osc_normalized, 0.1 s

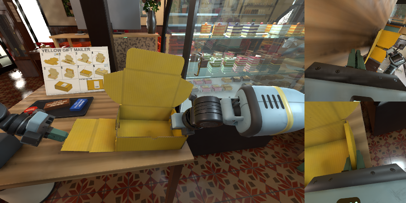R 589 -136 32, 53 21 -82, 8 -98 -19, 9. L 548 268 53, 6 -77 -64, 5 -64 77, 3. Base. Camera 243 -7 406, 82 -7 -56, -9 -100 0

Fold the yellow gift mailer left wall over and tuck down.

[-0.002, 0.003, 0.000, -0.035, 0.000, -0.004, 0.99, 0.004, -0.049, 0.013, 0.000, 0.000, 0.000, 0.88, 0.000, 0.000, 0.000]
